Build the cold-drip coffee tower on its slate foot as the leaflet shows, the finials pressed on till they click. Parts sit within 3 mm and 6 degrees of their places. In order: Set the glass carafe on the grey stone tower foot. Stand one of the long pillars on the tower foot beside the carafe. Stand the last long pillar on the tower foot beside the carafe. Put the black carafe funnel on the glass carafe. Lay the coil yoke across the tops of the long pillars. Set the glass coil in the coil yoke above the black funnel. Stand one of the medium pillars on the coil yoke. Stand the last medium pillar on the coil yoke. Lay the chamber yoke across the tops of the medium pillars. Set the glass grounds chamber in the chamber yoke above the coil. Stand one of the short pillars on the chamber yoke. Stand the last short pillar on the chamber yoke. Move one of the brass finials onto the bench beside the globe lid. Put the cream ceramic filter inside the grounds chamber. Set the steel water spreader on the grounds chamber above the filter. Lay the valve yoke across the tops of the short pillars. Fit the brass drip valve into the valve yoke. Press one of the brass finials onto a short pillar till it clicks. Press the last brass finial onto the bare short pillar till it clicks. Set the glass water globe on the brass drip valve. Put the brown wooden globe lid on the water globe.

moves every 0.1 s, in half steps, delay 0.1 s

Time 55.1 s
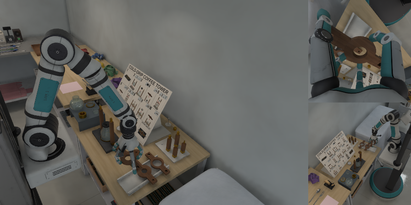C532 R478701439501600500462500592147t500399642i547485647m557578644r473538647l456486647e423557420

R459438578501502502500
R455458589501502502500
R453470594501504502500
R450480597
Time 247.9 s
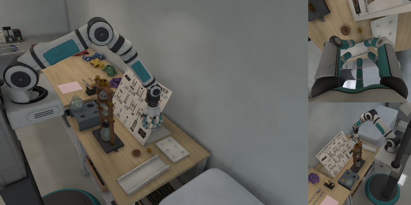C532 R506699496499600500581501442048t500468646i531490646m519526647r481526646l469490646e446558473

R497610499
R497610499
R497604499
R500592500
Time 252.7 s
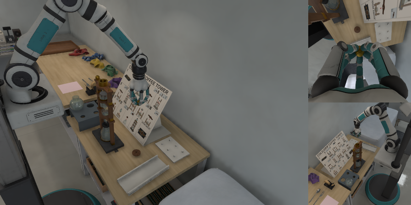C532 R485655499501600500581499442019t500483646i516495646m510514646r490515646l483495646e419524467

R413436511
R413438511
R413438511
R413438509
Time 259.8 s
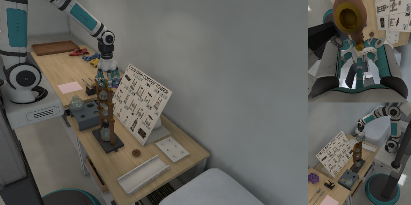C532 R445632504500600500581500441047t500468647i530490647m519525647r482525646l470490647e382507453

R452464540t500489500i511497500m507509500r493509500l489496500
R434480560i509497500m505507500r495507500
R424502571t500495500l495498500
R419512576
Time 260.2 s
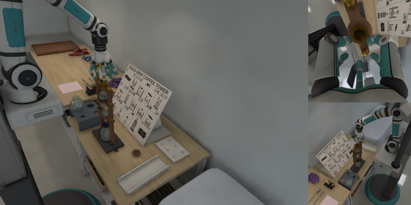C532 R434627514501600500581499441070t500457647i541487647m525535647r475535646l459487647e378507451

R417512576
R417512576
R419512576
R419512576
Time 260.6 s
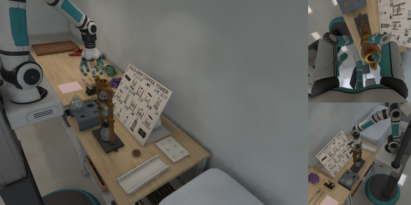C532 R416630531501600500581499441072t500456647i542486647m526536647r474536646l458486647e378507456

R419512576
R418512574
R419512576
R417512576
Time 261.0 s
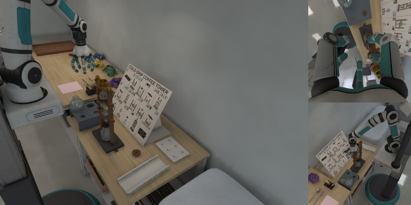C532 R398632547501600500581499441073t500456647i542486647m526536647r474536646l458486647e377509466

R419514576
R420524573
R425536569
R432556564
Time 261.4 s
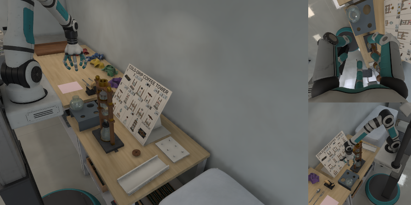C532 R381637564501600499581499441073t500456647i542486647m526536647r474536646l458486647e374513479

R440572554
R456590540
R470600526
R484608513
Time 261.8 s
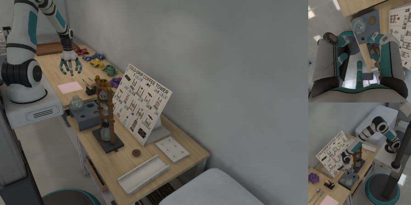C532 R369654575501600499581499441073t500456647i542486647m526536647r474536646l458486647e370522496

R495612504
R499612498
R501610497
R501604497
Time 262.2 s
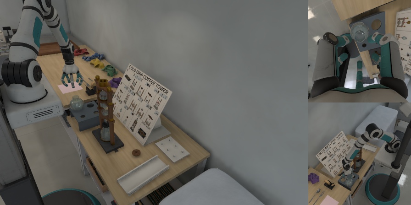C532 R367678576500600499581499441073t500456647i542486647m526536647r474536646l458486647e369535509

R500592496
R500566496
R500540496
R499516498
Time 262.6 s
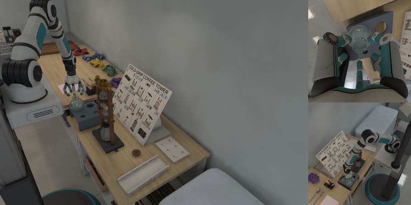C532 R367696576500600500581500441073t500456647i542486647m526536647r474536646l458486647e369547519

R499502498
hold
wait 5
R500504496t500504500i496501500m498497500r502498500l503501500
R500510496t500505500i495502500m497496500r503496500l505502500
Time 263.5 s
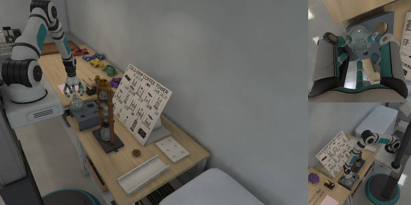C532 R367697576500600500581500441073t500456647i542486647m526536647r474536646l458486647e369549520

R500522496t500505500i495502500m497496500
R501530497t500505500i495502500m497496500r502496500l505502500
R500528496t500505500i495502500m497496500r502496500l505502500
R501516497t500505500i495502500m497496500r502496500l505502500
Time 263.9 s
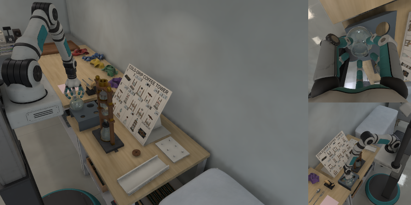C532 R368702576500600500581500441062t500461647i537488647m523532647r477532646l463488647e369552522

R499506498t500505500i494502500m497496500r503497500l505502500
Rt500505500i494502500m497496500r503497500l505502500
Rt500505500i494502500m497496500r503497500l505501500
Rt500505500i494502500m497496500r502496500l505501500
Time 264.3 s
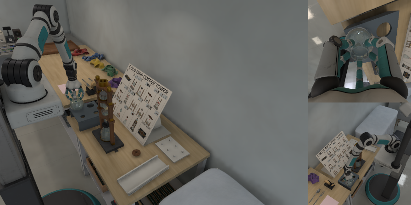C532 R368704576500600500581500441051t500468647i531490647m520527647r480528646l468490647e369554523

Rt500501500i499500499m497495500r502496500l501500500
R500498496m500499499r502496500
Rt500505498i491502497m496493497r504496498l508502497
Rt500515494i479507491m489485491r510487493l519506491
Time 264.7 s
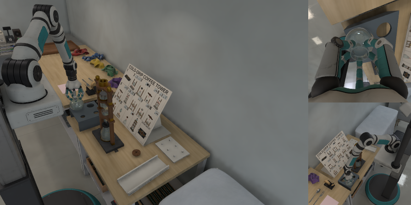C532 R368704576500600500581500441046t500469647i530490647m519525647r482525647l470490647e369554523

Rt500522489i470510484m483477485r516479486l529510484
R499496498t500523489i469510482m482475483r517477485l530510483
R499484498r517477484l530509483
R499468498t500521489
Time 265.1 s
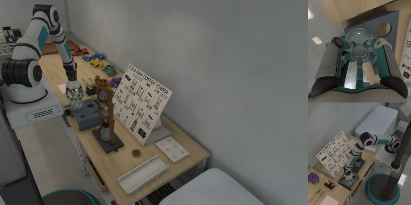C532 R368704576500600500581500441043t500472646i528491647m517525646r483525646l472492646e369554523

R499452498m482474483r516476484
R500440496
R501420493
R502402490
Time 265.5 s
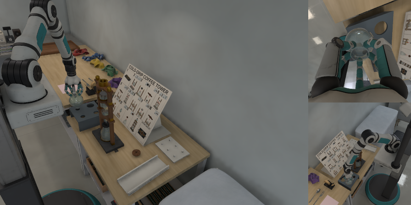C532 R368693576500600500581500441043t500472646i528491647m517525646r483524646l472491646e369547519

R505392481
R509392470
R513394460
R516398450
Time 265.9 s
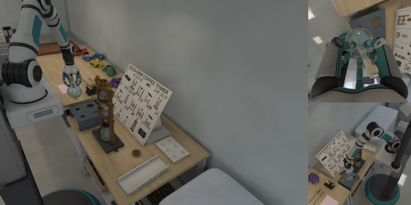C532 R369671571500600501581500441043t500472646i527491647m517525646r483524646l472491646e370532507

R519406438
R524412429
R527420421
R529428416
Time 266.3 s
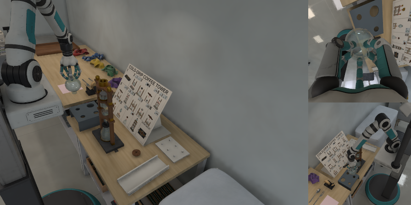C532 R374652558500600501581500441043t500472646i527491647m517525646r483524646l472491646e372518488

R533432414i470510482m483474483l530508483
R541430417
R550430422
R557430430
